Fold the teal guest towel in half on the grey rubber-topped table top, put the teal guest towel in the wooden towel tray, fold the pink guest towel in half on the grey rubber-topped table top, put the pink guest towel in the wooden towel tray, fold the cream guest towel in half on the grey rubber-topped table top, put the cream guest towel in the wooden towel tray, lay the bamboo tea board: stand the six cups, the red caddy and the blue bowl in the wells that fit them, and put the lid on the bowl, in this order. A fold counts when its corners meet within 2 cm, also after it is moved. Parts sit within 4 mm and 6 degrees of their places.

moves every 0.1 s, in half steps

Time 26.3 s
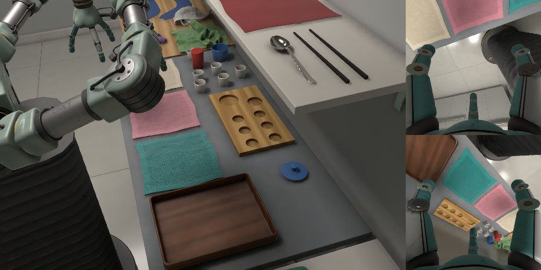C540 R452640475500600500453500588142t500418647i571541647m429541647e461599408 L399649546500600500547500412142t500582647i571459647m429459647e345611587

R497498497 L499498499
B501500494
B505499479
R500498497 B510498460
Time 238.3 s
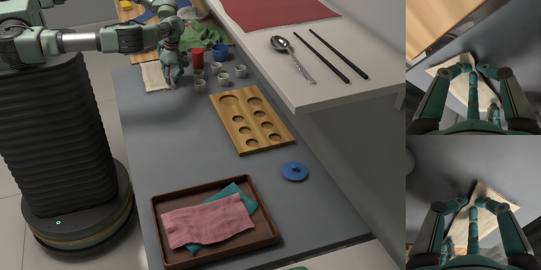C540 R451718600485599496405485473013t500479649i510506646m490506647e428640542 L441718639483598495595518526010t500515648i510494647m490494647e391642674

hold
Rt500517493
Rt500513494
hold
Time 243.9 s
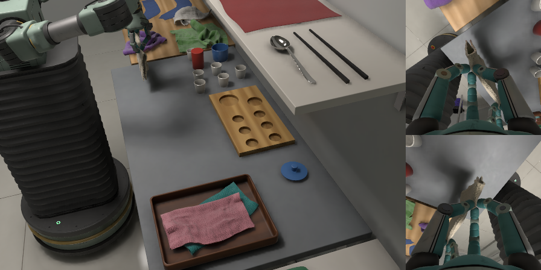C540 R426675593500600500404500473007t500494645i510509647m490509647e425610523 L415675632500600500596500527008t500508646i510490647m490491647e377613691

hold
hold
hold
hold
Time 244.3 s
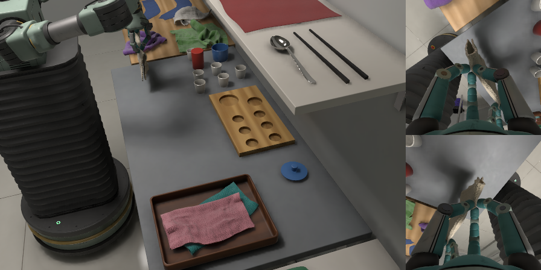C540 R426675593500600500404500473007t500494645i510509647m490509647e425610523 L415675632500600500596500527008t500508646i510490647m490491647e377613691

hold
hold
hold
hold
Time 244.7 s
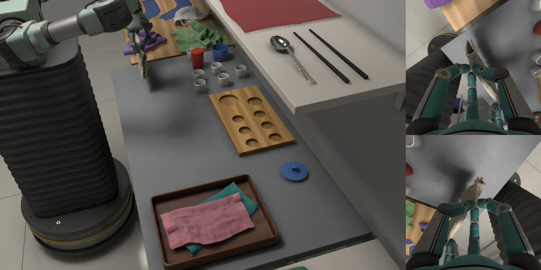C540 R426675593500600500404500473007t500494645i510509647m490509647e425610523 L415675632500600500596500527008t500508646i510490647m490491647e377613691

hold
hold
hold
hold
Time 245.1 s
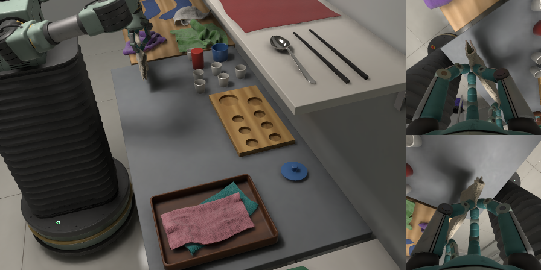C540 R426675593500600500404500473007t500494645i510509647m490509647e425610523 L415675632500600500596500527008t500508646i510490647m490491647e377613691

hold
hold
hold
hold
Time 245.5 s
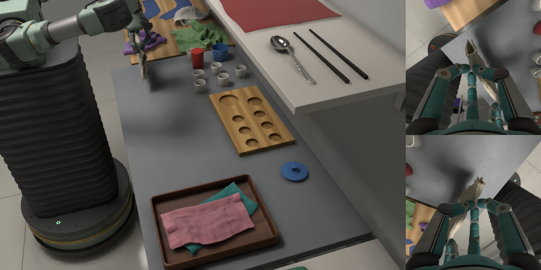C540 R426675593500600500404500473007t500494645i510509647m490509647e425610523 L415675632500600500596500527008t500508646i510490647m490491647e377613691

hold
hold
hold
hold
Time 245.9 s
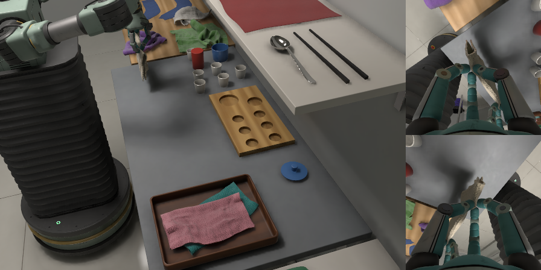C540 R426675593500600500404500473007t500494645i510509647m490509647e425610523 L415675632500600500596500527008t500508646i510490647m490491647e377613691

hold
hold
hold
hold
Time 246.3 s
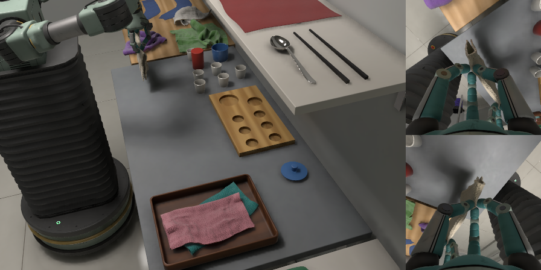C540 R426675593500600500404500473007t500494645i510509647m490509647e425610523 L415675632500600500596500527008t500508646i510490647m490491647e377613691

B500497500
B500489500
B500478500
B500466500
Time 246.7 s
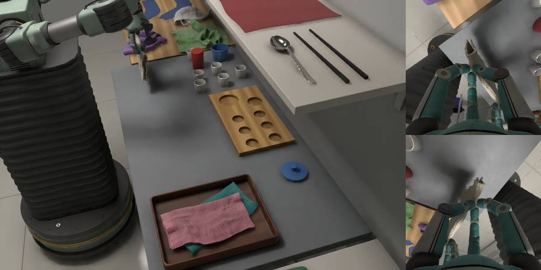C540 R427675589500600499404500473007t500494645i510509647m490509647e426610519 L416675628500600500596500527008t500508646i510490647m490491647e378613687

L502496487 B500455500
B500446500
B499439500
B499435499
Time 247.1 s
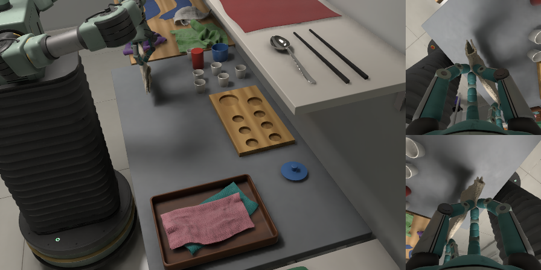C540 R433675565500600500404500473007t500494645i510509647m490509647e432610499 L422675605499600500596500527008t500508646i510490647m490491647e384613667

R496496501 B499432499
B500431500
B500432500
B500435500
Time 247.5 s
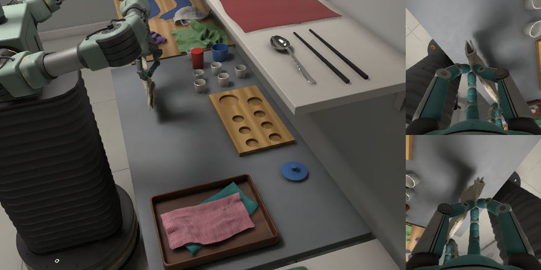C540 R441675539500600500404500473007t500494645i510509647m490509647e439610472 L430675578500600500596500527008t500508646i510490647m490491647e391613640

B500440499
B500447500
B500456499
B499466500
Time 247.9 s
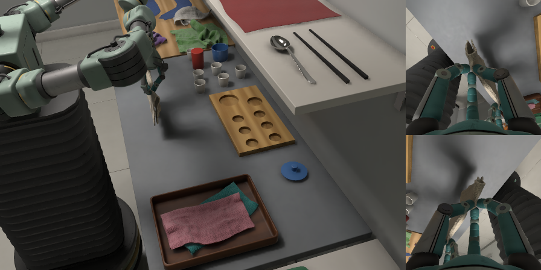C540 R446675518500600500404500474007t500494645i510509647m490509647e445610451 L435675557499600501596500526008t500508646i510490647m490491647e397613619

L495498507499500499500 B499478500
B500489500
B501495495
B503492485
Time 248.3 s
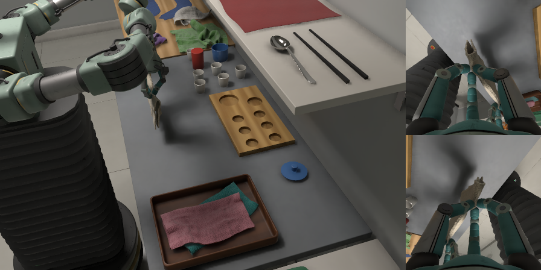C540 R447675514500600499403500474007t500494645i510509647m490509647e446610445 L437675553500600500597500526007t500508646i510490647m490491647e399613613

B506484472
B509475459
B511467447
B512461437
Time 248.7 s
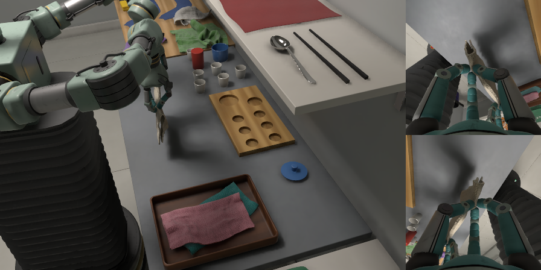C540 R454675490500600499401500486007t500494645i510509647m490509647e445610424 L449675530500600500599500514008t500508646i510490647m490491647e416613597

B513456429
B514453424
B514451419
B514450417
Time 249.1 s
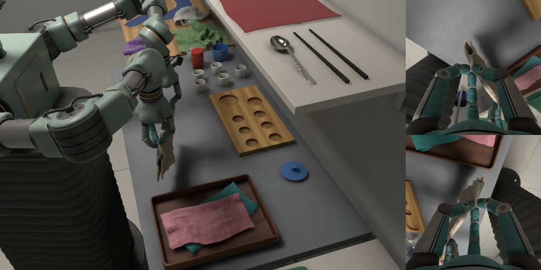C540 R459675447500600499400500508007t500494645i511509647m490509647e436610387 L462675488500600500600500492008t500508646i509490647m490490648e443613561

B514450418
B514452421
B514455426
B513459433
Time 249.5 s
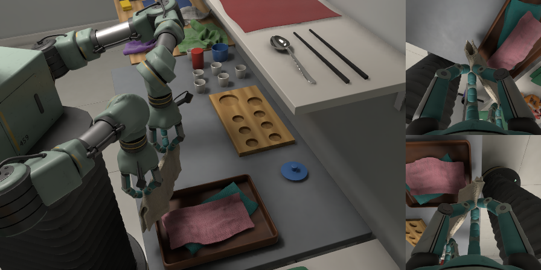C540 R453675403500600500405500530007t500494645i511509647m490510647e417610349 L466675442500600500595500470008t500507646i509490647m489490648e464613518

B511465443
B509472453
B507479465
B504487478
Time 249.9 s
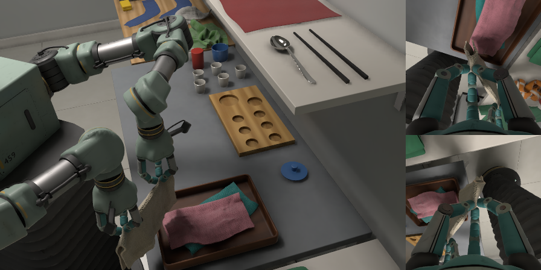C540 R446675379500600500409500541007t500494645i511509647m490510647e402610328 L463675416500600500591500459008t500507646i509490647m489490648e472613489

hold
hold
hold
hold
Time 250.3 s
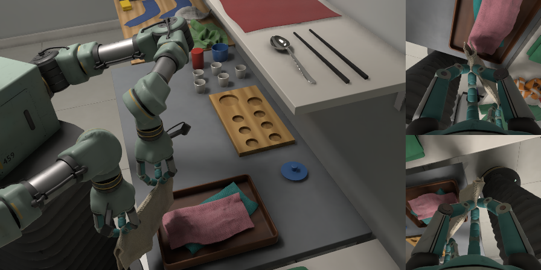C540 R446675380500600499409500542007t500494645i511509647m490510647e400610326 L463675417500600500591500458008t500507646i509490647m489490648e472613486

hold
hold
hold
hold
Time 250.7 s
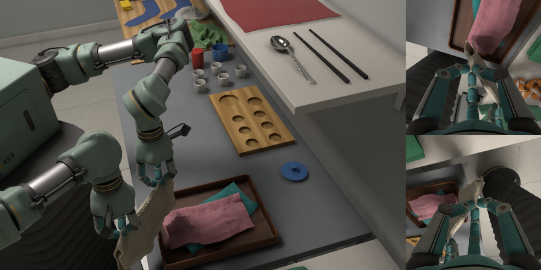C540 R446675378500600500409500542007t500494645i511509647m490510647e400610326 L463675416500600500591500458008t500507646i509490647m489490648e472613485

hold
hold
hold
hold
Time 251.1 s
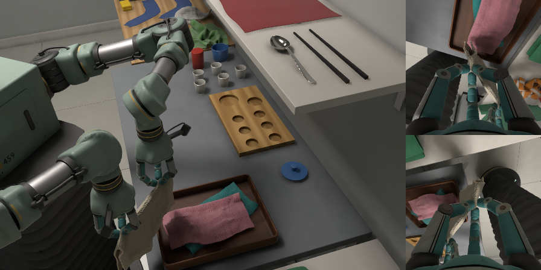C540 R446675379500600500409500542007t500494645i511509647m490510647e400610326 L463675416500600500591500458008t500507646i509490647m489490648e472613485

hold
L500498500
R501498504500506500500 L510498502500506500500
R505498509500512500500 L521498503500512497500
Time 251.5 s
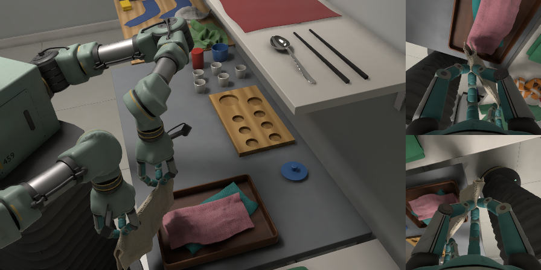C540 R446675379500600500410500543007t500494645i511509647m490510647e400610326 L464675416500600500590500457008t500507646i509490647m489490648e472613485

R512498513500520500500 L537498502500518497500
R517498517500524500500 L547498501502524496500
R521498521501528499500 L557498501502528496500
R526498523501532499500 L562498501503532495500
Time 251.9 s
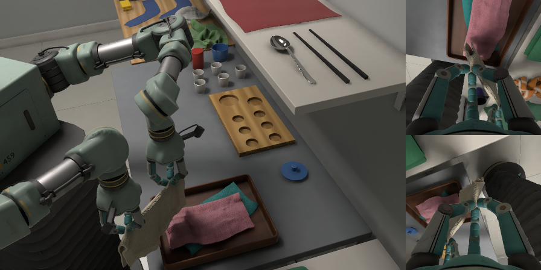C540 R449675381500600500416500554007t500494644i512509647m490510647e403611328 L471675416502600501584499446008t500507646i509490647m489490648e472612486

R529498527499534499500 L568496499502534493500
R532498530499536499500 L572496497502538493500
R533498532500538500500 L577496496502540493500
R536498535500540500500 L578498495505540493500
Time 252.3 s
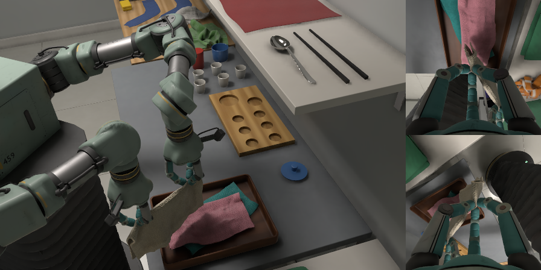C540 R454675386500600500428500570007t500495644i512508647m490510647e407611333 L483675415505600501572497430008t500507646i510490647m488491648e472611485

R537498536500542500500 L578498495505540493500
R539496538500542500500 L577498493505540493500
R539496538500540500500 L574496493505540493500
R539496538500540500500 L570496492505540493500
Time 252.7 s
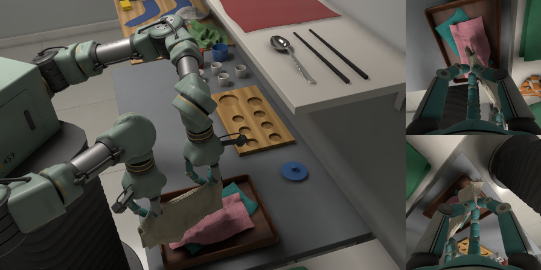C540 R461675391499600500445500584007t500495644i512508647m490510647e412613340 L495675414508600502555497416008t500507646i510489647m488491648e471610481

R539498538499538499500 L566496490505540493500
R537498536500536497500 L561496491506536495500
R535498533500534497500 L556498491506534495500
R532498530501530499500 L550498490506530495500
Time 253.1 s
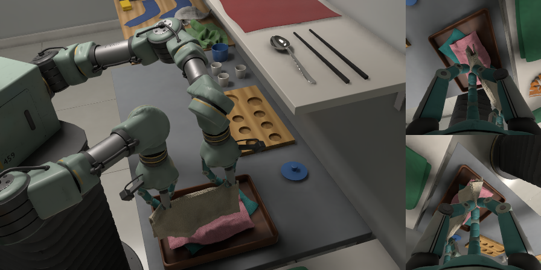C540 R467675397500600500463500593007t500495644i512508647m490510647e417614347 L505675412511599503537499407009t500506645i510489647m488491648e471610476

R528498526500526500500 L542498493503526495500
R524498521500522500500 L533496492503522495500
L520496496
R505496506
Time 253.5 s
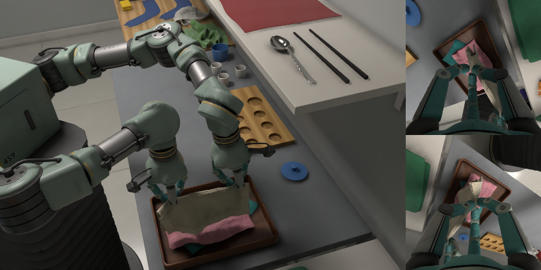C540 R472675400500600500473500596007t500495644i512508648m490510647e419614352 L511675411514599503527500404009t500506645i510489648m487491648e470611472

L501496499
L500496500500500500500
hold
hold
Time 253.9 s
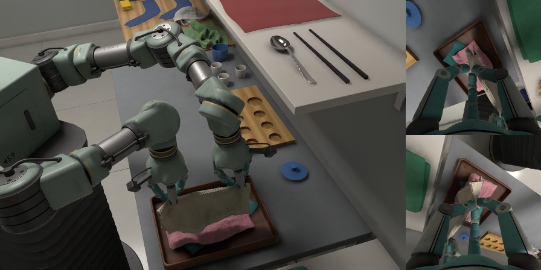C540 R472675400500600500474500596007t500495644i512508648m490510647e420614353 L511675411514599504526500404009t500506645i510489648m487491648e470611472

hold
hold
hold
hold
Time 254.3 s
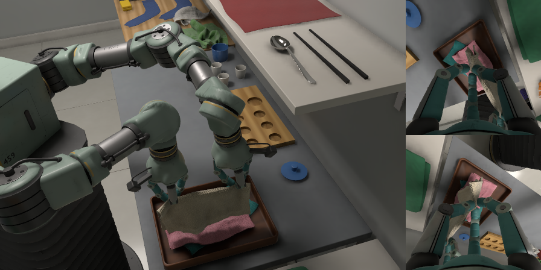C540 R472675400500600500474500596007t500495644i512508648m490510647e420614353 L511675411514599503526500404009t500506645i510489648m487491648e470611472

hold
R499502501 L499502501
R503508503 L501508504
R505514509 L502514509
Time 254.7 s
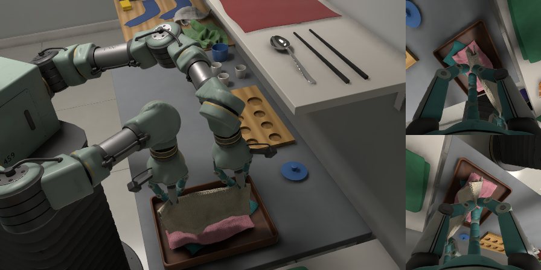C540 R472676401500600500474500596007t500495644i512508648m490510647e420615353 L512676411514599503526500404009t500506645i510489648m487491648e470611472

R506518513 L505520514
R502526517499500499500 L500528518499502499500
R494536521496500498500 L496536522496502498500
R488544529493500498500 L490542528493502501500
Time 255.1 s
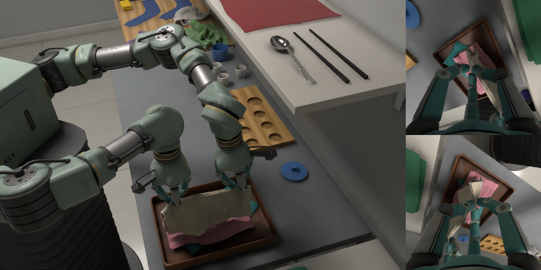C540 R473681403500600499474501596007t500495644i512508648m490510647e421617355 L512681414514599502526499403009t500506645i510489648m487491648e471613475

R485546537490500498500 L486546536489502502500
R483550544489500496500 L486550544487502503500
R483552550488500495500 L484552551484502506500
R481556557486500493500 L482554556483500507500
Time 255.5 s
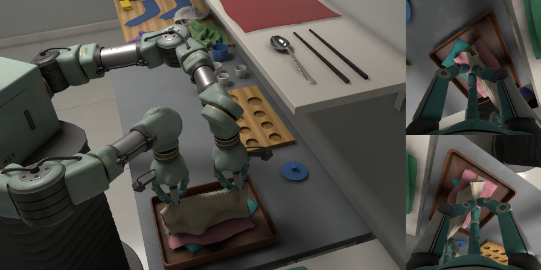C540 R471689410502600493474507596007t500495644i512508648m490510647e424621360 L511689421512599495525493403009t500506645i511489648m487491648e473619485

R479556561485500495500 L481556560481500509500
R479558561485500495500 L481556563481500509500
R479558561485500495500 L479558564483502507500
R479556558486500496500 L479558561484500506500
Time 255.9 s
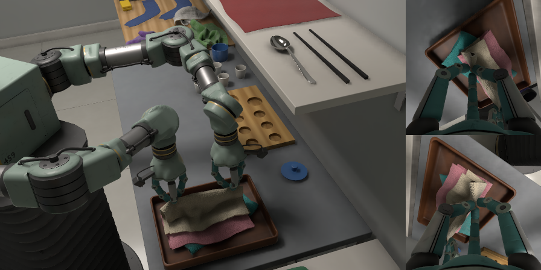C540 R469698419504599484474516595007t500495644i512508648m490510647e427625370 L508698430507599486525484404009t500506645i511490648m487491648e473626500

R478556557488500495500 L481554557486500505500
R480550550489500496500 L481548551489500502500
R483542544 L483542544490500501500
R485532535496500498500 L486532536
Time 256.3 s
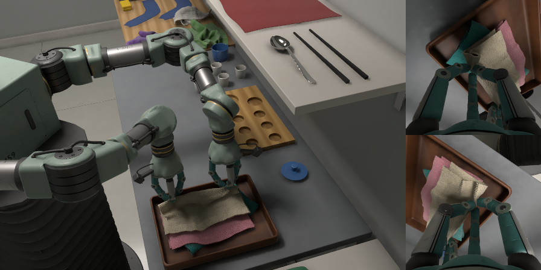C540 R466706427506598479474522594007t500495644i512508648m490510647e429630380 L506706438506598479525478406009t500506645i511490648m488491648e471633511

R490524525 L488524526
R492514515 L492514515
hold
hold
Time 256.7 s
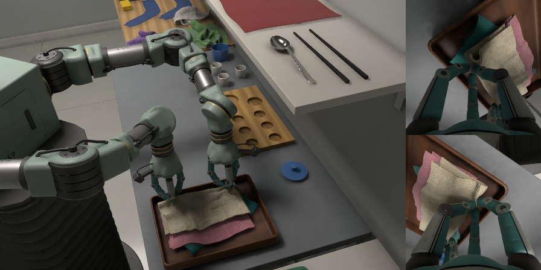C540 R466709430506597478474522594007t500495644i512508648m490510647e429632383 L505709441506597478525478406009t500506645i511490648m488491648e470635515

hold
hold
hold
hold
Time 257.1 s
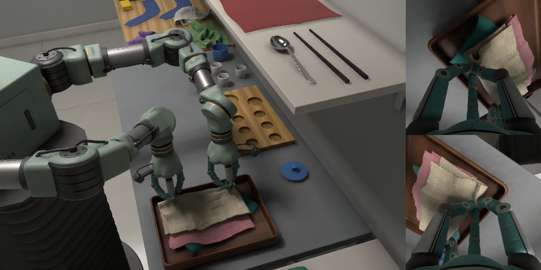C540 R466709430506597478474522594007t500495644i512508648m490510647e429632383 L505709441505597478525478406009t500506645i511490648m488491648e470635515

hold
L497494497
R497496497
hold
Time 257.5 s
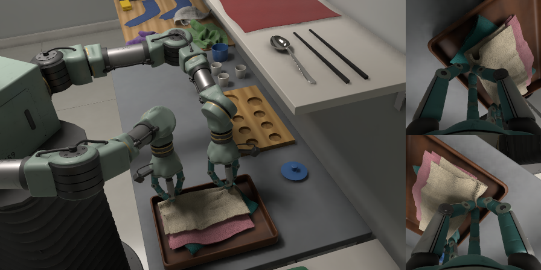C540 R466709430506597478474522594007t500495644i512508648m490510647e429632383 L505709441505597478525478406009t500506645i511490648m488491648e470635515

hold
R496498498
hold
L497498500
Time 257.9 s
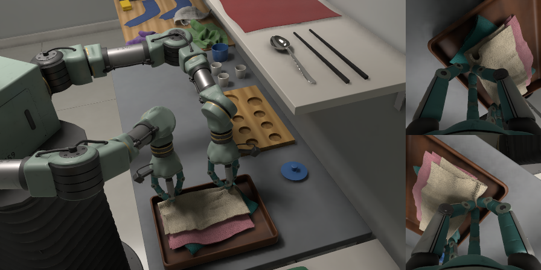C540 R466709430506597478474522594007t500495644i512508648m490510647e429632383 L505709440505597478525478406009t500506645i511490648m488491648e470635515

R494498502 L494498502
R493498504 L494498505
R491498508 L491498508
R488498511 L490498509
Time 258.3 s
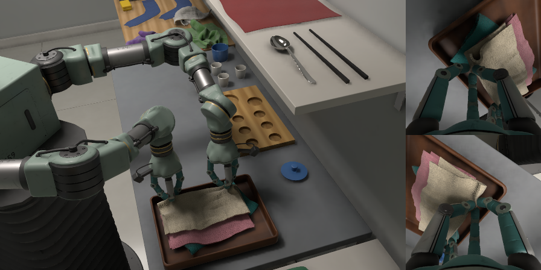C540 R465709431506597478474522594007t500495644i512508648m490510647e429633383 L504709441505597478525478406009t500506645i511490648m488491648e470635515

R488498511 L488500511
R488500511 L488500511
R490500506
R491498505 L493498507
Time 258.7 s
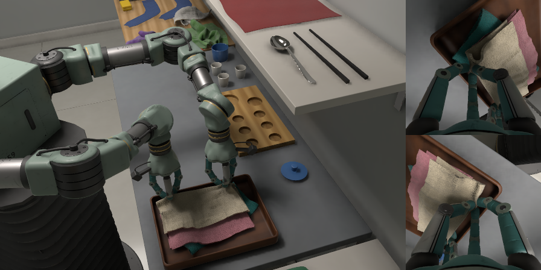C540 R464709432506597478474522594007t500495644i512508648m490510647e429633385 L503709443506597478525478406009t500506645i511490648m488491648e469635517

R494498502
hold
hold
hold
